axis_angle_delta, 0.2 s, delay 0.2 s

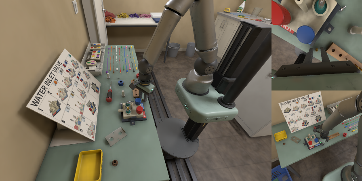R 389 39 839, 0 0 -100, 64 -77 0, 26. Base. Camera 515 555 1379, -11 -73 -67, -99 13 3

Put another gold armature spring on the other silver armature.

position: 0.1 0.1 -0.4
